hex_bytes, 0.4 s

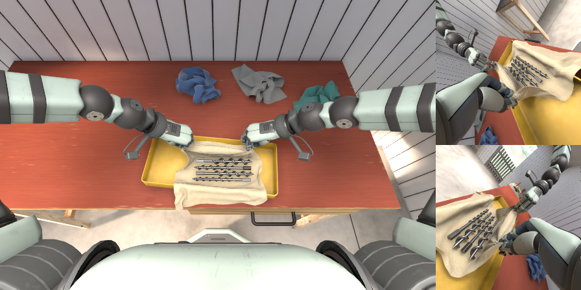R 95 562 291, -21 98 4, -98 -21 3, 0, tips 10 34 105, 19 41 105, 2 42 105, -11 39 102. L -101 552 287, 0 99 15, -100 0 5, 0, tips 11 -34 104, 19 -41 105, 3 -42 106, -11 -38 102. Base. Head 0 62. Camera 1515, 0 88 47, 100 0 0

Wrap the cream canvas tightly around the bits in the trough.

90D7EE82B7FB77B7E3FED8008008008008008008008008008008008009217FF8197FC7BD801FE4800800800800800800800800800800800800800800800800800
